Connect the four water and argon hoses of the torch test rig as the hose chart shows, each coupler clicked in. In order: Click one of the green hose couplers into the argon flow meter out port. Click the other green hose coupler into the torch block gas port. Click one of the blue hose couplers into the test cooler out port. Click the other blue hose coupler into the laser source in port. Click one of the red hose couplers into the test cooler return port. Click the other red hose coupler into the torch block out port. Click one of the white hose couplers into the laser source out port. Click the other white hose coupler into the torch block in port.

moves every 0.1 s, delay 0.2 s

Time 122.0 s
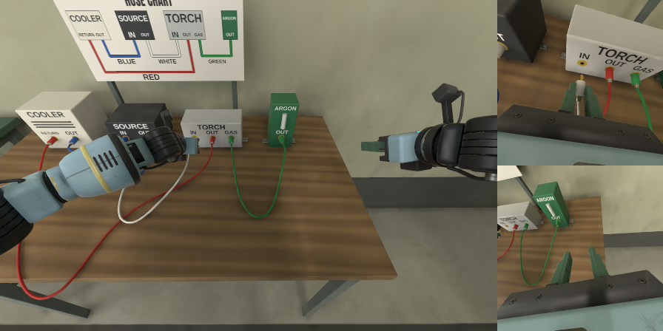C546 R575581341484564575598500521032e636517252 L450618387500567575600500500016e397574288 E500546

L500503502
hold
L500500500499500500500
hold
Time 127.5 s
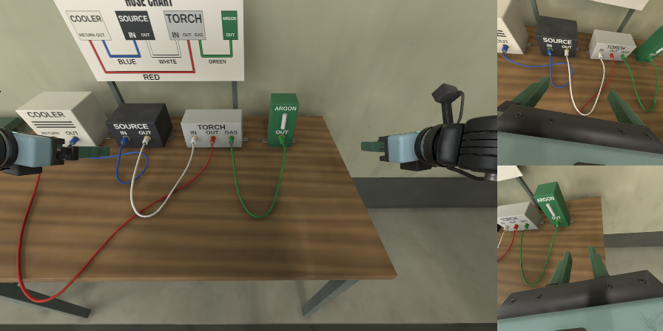C546 R575581341484564575598500521032e637517252 L409575335515564575598500480110e356548232 E500546

hold
hold
hold
hold
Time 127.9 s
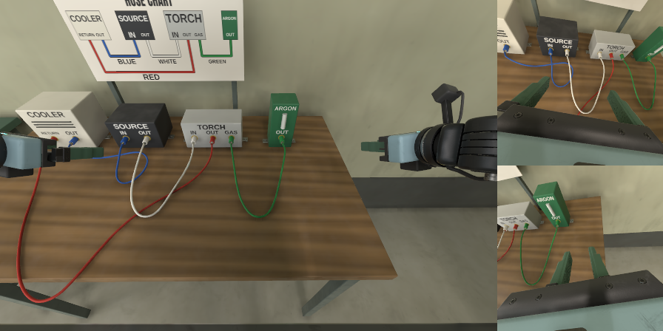C546 R575581341484564575598500521032e637517252 L408574334516564575598500479110e356547229 E500546

hold
hold
hold
hold
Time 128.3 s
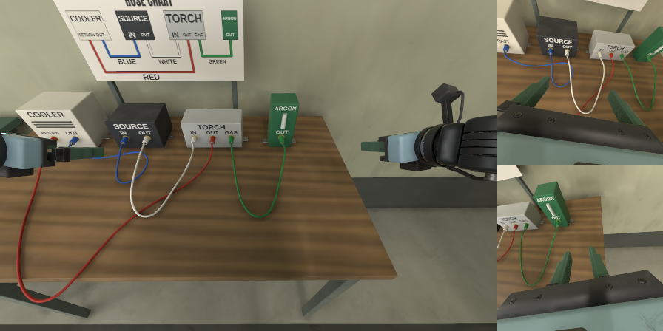C546 R575581341484564575598500521032e637517252 L408574334516564575598500479110e356547229 E500546

done
